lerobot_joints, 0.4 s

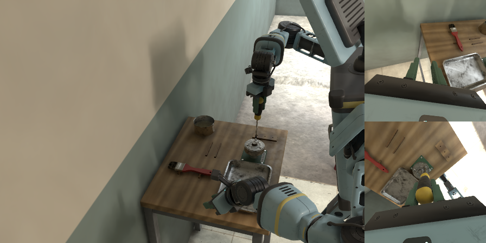R joints 112 34 -89 118 -81 92 116, 372 -111 236, 1 0 -100, -53 -85 -1, 29. L joints 41 93 -40 128 -110 35 21, 438 368 179, 64 -30 -71, -42 -91 1, 31. Torso joints 495. Base. Camera 209 1133 1053, 30 -76 -57, -94 -33 -7
{"right_j1.pos": 111.5, "right_j2.pos": 34.2, "right_j3.pos": -88.6, "right_j4.pos": 118.5, "right_j5.pos": -81.2, "right_j6.pos": 91.9, "right_j7.pos": 116.2, "right_grip.pos": 26, "left_j1.pos": 40.6, "left_j2.pos": 92.6, "left_j3.pos": -40.4, "left_j4.pos": 127.5, "left_j5.pos": -110.3, "left_j6.pos": 34.9, "left_j7.pos": 20.6, "left_grip.pos": 28, "t1.pos": 495.3, "forward.pos": 0.0, "left.pos": 0.0, "turn_left.pos": 0.0}

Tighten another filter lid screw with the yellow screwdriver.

{"right_j1.pos": 108.6, "right_j2.pos": 35.1, "right_j3.pos": -85.3, "right_j4.pos": 119.1, "right_j5.pos": -82.3, "right_j6.pos": 94.4, "right_j7.pos": 62.0, "right_grip.pos": 1, "left_j1.pos": 40.6, "left_j2.pos": 92.5, "left_j3.pos": -40.4, "left_j4.pos": 127.5, "left_j5.pos": -110.3, "left_j6.pos": 35.0, "left_j7.pos": 20.6, "left_grip.pos": 28, "t1.pos": 495.6, "forward.pos": 0.0, "left.pos": 0.0, "turn_left.pos": 0.0}
